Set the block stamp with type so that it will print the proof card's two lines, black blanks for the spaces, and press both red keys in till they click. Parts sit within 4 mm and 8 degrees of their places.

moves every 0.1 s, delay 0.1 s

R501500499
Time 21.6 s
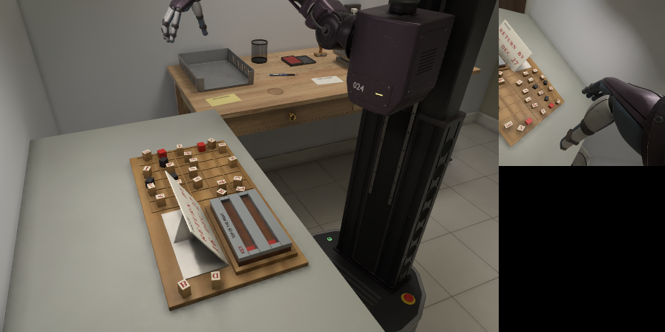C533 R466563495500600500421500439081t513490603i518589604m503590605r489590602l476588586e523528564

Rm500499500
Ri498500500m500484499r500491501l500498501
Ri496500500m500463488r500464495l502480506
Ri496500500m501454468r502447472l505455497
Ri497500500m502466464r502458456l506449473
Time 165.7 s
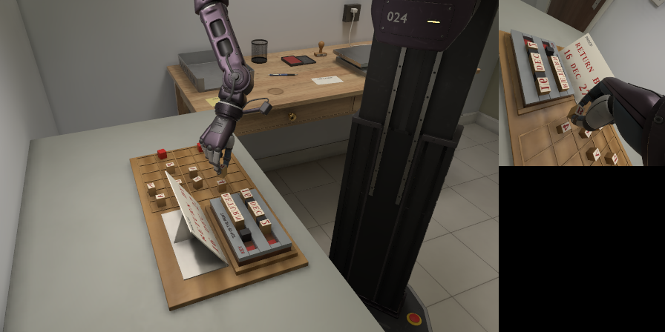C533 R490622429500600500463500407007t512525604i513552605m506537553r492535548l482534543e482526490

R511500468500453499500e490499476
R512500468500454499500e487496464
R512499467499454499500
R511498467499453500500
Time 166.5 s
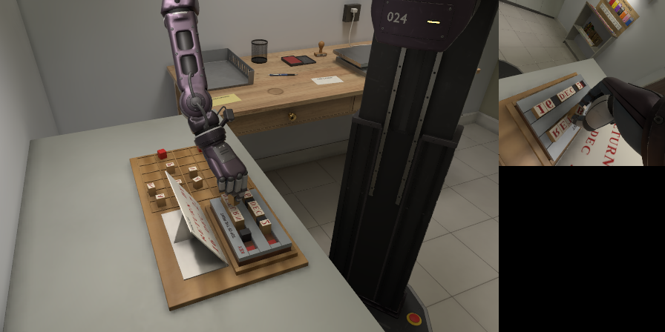C533 R498622404500600500577499436007t512525604i513552605m506537553r492535548l482534543e475523453

R512500470501453500500e510520457
R512499469501454500500e513522459
R512499470500454500500
R511501472500457500500
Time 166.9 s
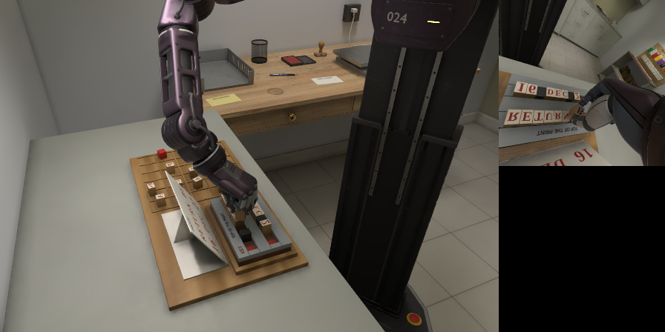C533 R502622392500600501600500494007t512525604i513552605m506537553r492535548l482534543e479531436

R510501475500462500500t503517494r500501499l500501500
R509502481500471500500
R506501489500482500500
R503501496500491501500
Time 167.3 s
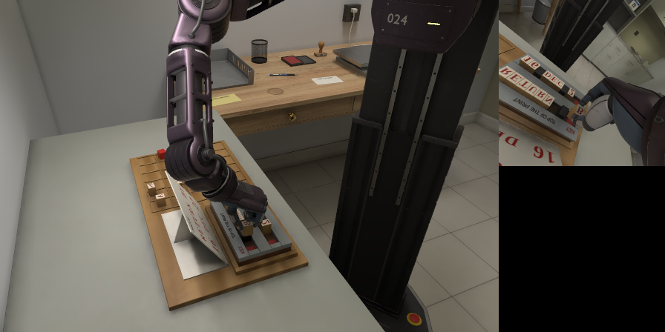C533 R505622384500600501594499535007t513526604i513553605m506537553r492536547l482535543e487534421

hold
R501500500
hold
hold
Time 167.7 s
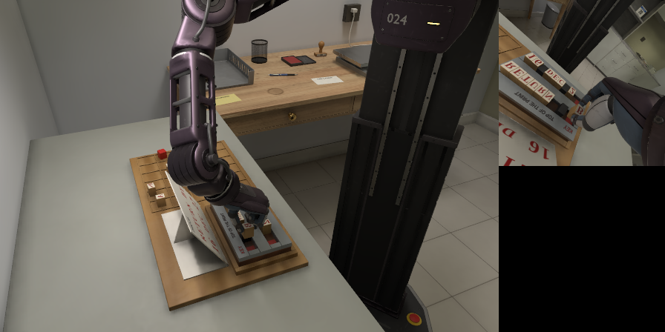C533 R504623384500600501593500538007t513526604i513553605m506537553r492536547l482535543e488534420

hold
hold
R502499501
R502499502
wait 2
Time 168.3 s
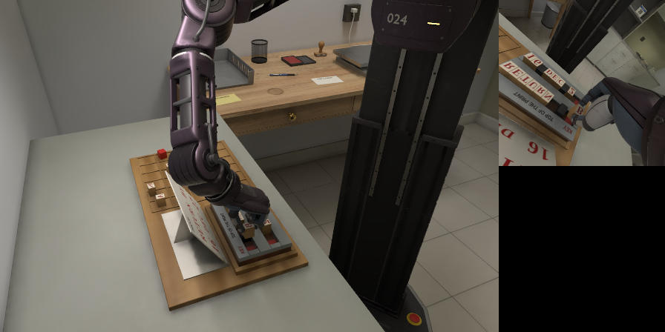C533 R505623384500600501593500538007t513526604i513553605m506537553r492536547l482535543e487534420

hold
R502506499500499499500
R502513499499499499500
R503517500
